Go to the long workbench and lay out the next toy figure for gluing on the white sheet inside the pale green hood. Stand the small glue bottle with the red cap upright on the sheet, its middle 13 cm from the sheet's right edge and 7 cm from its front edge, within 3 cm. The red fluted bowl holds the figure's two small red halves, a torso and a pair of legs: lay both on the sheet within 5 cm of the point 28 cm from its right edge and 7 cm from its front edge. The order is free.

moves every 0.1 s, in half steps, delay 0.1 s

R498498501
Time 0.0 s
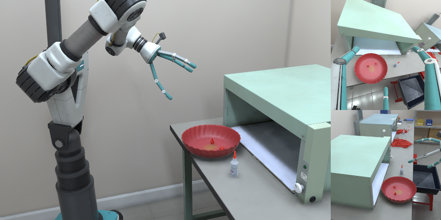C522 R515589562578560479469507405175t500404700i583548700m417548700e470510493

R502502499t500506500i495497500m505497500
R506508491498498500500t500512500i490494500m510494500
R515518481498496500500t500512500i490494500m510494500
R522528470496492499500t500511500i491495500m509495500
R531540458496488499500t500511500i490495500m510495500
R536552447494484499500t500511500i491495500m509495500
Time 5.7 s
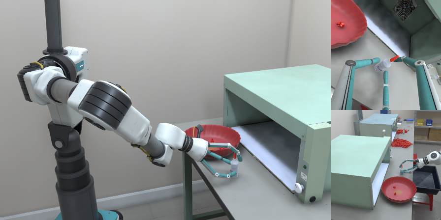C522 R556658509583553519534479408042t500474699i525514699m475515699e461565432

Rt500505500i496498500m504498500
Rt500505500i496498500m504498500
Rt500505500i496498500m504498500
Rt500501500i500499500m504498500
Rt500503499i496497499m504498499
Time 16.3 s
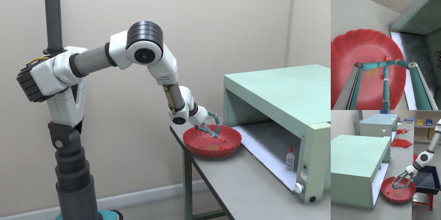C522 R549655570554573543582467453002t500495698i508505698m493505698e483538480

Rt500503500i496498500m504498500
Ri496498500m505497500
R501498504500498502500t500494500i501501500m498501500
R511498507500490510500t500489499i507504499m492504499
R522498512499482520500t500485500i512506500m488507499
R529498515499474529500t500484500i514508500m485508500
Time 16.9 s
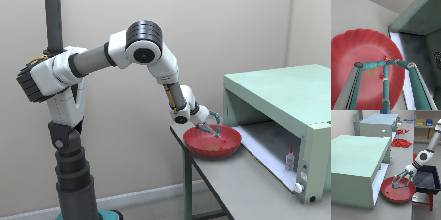C522 R550654570552573544583468454007t500490700i509505699m492505700e483538479

R529498517499470531500t500485500i513507500m487507500
R525498516490470522500
R519498513483468512500t500496500
R516498512476468504500
R512498511473466502500
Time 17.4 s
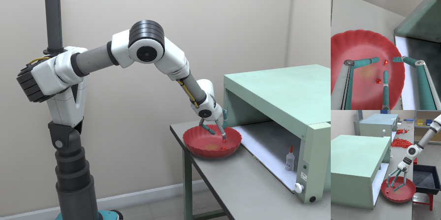C522 R554655573530582549594482473047t500470700i526515699m474515699e484538485

R510500509469466501500
R510498509469464499500e512530536
R510498511469464499500e513536532
R510498511469464499500e513540532
R510500511469464499500e512538542
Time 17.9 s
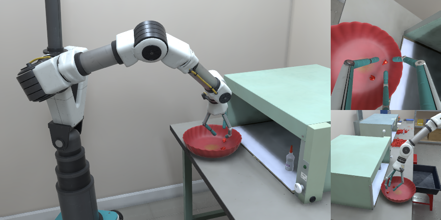C522 R556655574519591537598479501047t500469700i526515699m474515699e486540495

R509498513469464499500e510534550
R509498513469464499500e510540552
R509498513469464499500e509542556
R509500515471464499500e510552552
R509502513476470498500e508550543
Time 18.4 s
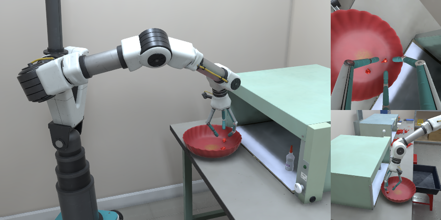C522 R558656575512597521594481530047t500469700i526515699m474515699e488547504

R506502510484480500500e505544528
hold
R500498502496496499500
R498498501
hold
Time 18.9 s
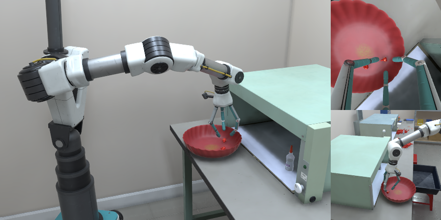C522 R559657575510599512588485545047t500469700i526515699m474515699e489553509

hold
hold
R498508501500504500500t500504500i497499500m503498500
R498520501500508502500t500505500i496498500m504498500
R497534503500510502500t500505500i496498500m504498500e505542503
R497542503500508502500t500505500i496498500m504498500e508554502
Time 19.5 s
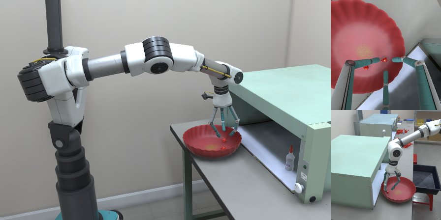C522 R559658576510599512589485544041t500473700i524514699m477513699e490554510

R498540501t500505500i496498500m504498500e507552498
R498534500498504500500t500505500i496498500m504498500e504546499
R498522501t500505500i496498500m504498500e502536499
Rt500505500i496498500m504498500e502530499
R500506502500500500500t500504500i497498500m504498500
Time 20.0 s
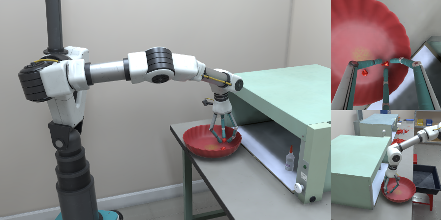C522 R559665576510599510591486540025t500483699i517510699m483510699e491563509

Rt500504500i497498500m504497500
Rt500503500i497498500m504497500
R498504501t500503501i497498500m504498500e501520496
R498504501t500502501i501500500m500501500
Rt500503501i501500500m499501500
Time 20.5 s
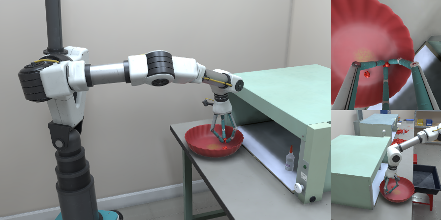C522 R559666576510599511591487540014t500490699i514508699m488507700e491564509

Rt500503501
Rt500503501
Rt500500499i494497498m506496498
Rt500501499i491495497m509494497
Ri491496497
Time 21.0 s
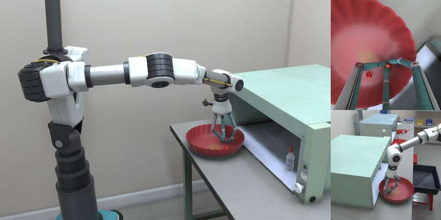C522 R559666576510599511591486540012t500495699i515508699m487508700e491565508

R498500501i492497498m507496498
R498494501t500502499i493497498
R498484500
R498468493504504499500e501494471
R499454487509510496500m507498498e500488449
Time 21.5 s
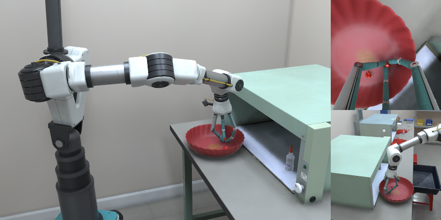C522 R559666576510599511591487540011t500494698i514507699m488507699e491565508

R498454481516518494500e499484428
R499458479519522490500i493498498e495476420
R499462479519522490500m507497498
R498466483516518492500
R497478489511512497500
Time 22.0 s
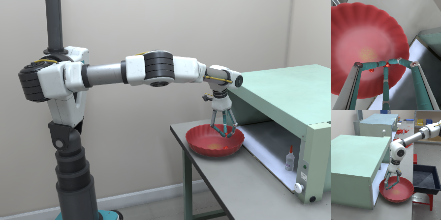C522 R559657573516597519594479528011t500494698i514507699m488507699e491560495

R497488495
R498494500
hold
hold
R507490489504504499500
